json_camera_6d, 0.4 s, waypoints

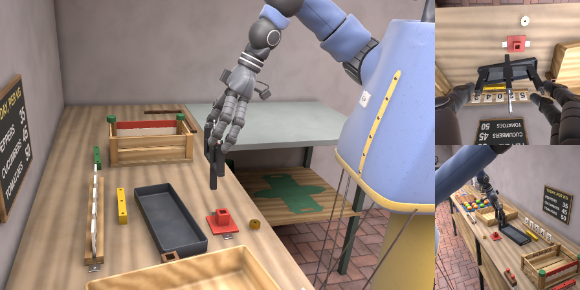R -6 -31 909, -45 87 21, 20 32 -93, 121, tips 0 -75 177, 15 79 177, -15 59 179. Base. Camera 560, 6 -92 -38
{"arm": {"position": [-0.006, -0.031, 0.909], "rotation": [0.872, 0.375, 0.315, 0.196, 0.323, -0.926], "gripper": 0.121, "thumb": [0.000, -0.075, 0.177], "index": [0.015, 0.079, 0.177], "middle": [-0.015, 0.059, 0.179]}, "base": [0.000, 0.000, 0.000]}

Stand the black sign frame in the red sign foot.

{"arm": {"position": [0.026, 0.013, 0.889], "rotation": [0.864, 0.396, 0.312, 0.194, 0.311, -0.931], "gripper": 0.106, "thumb": [0.000, -0.060, 0.179], "index": [0.015, 0.057, 0.180], "middle": [-0.015, 0.059, 0.180]}, "base": [0.000, 0.000, 0.000]}
